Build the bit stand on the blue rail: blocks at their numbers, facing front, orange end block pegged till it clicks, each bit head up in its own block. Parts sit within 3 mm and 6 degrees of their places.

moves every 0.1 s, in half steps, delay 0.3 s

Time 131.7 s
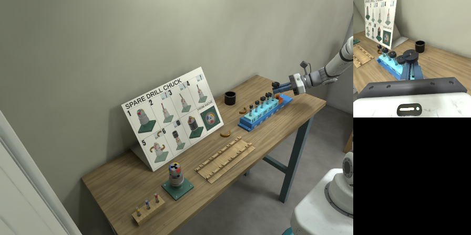C538 R605672504409538517518500598009e649583430

R500504500
R499510499
R499514499
R499520499
R500526500
R500532500500500500500
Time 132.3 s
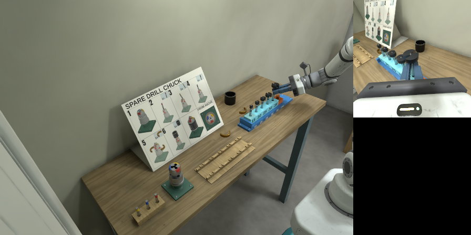C538 R605674504409538517518500598009e649583431

R497532500
R499524499
R499516499
hold
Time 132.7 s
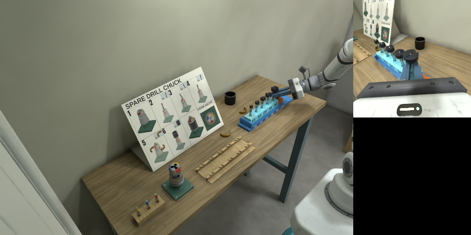C538 R605679504409538517519500598009e649585434

hold
hold
R499500499500500500511
hold
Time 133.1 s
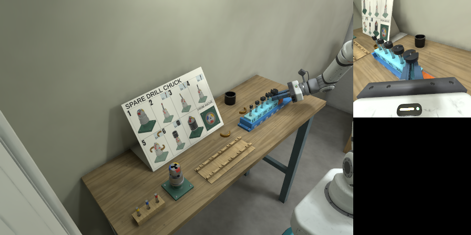C538 R605682504409538518519500598009e649587436

hold
hold
R506498497
R513494496
R527484494499500499500
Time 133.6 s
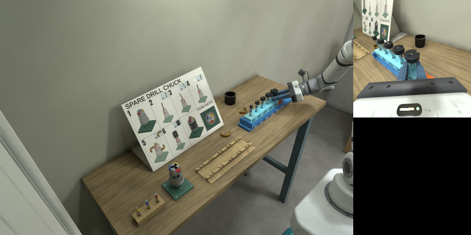C538 R605682504409538518519500598020e649587436

R543472493499500496500
R553452489499500490540
R556432490498500483500
R551416488494500476500
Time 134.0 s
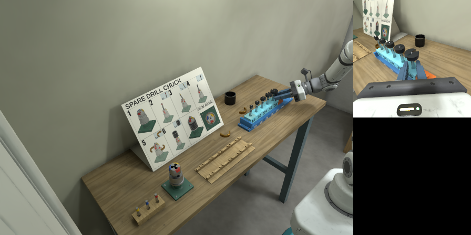C538 R608680503409538517519500598020e651586435

R546408491494500473500
R537418493495500474500
R527440494497500481500
R516468496498500489500
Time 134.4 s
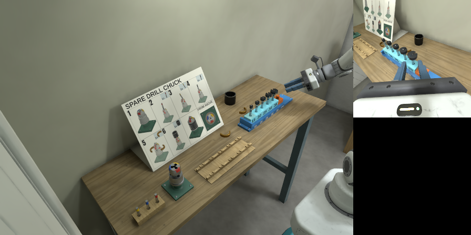C538 R620663501416552516519500598040e651577419

R506488500
hold
R500500500
hold
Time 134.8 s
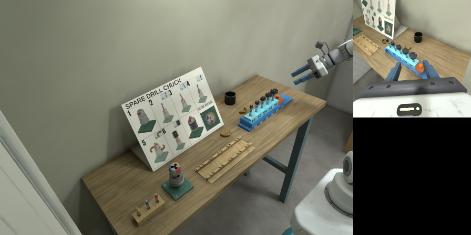C538 R624655500422560515519500598060e650574413

hold
hold
hold
hold
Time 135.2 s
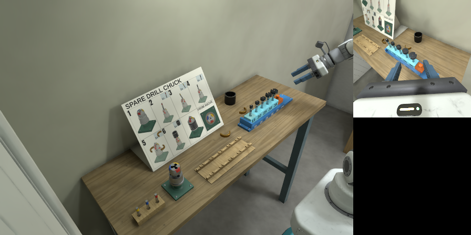C538 R624655500422560515519500598060e650574413

hold
hold
hold
hold
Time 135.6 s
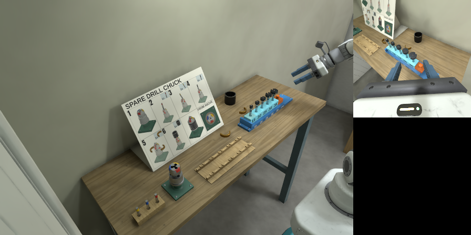C538 R624655500422560515519500598060e650574413

hold
hold
hold
hold
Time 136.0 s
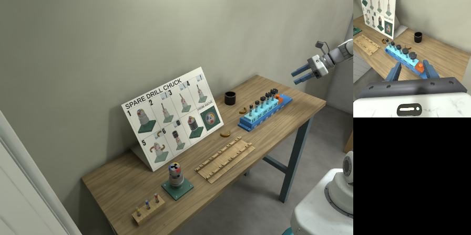C538 R624655500422560515519500598060e650574413

done
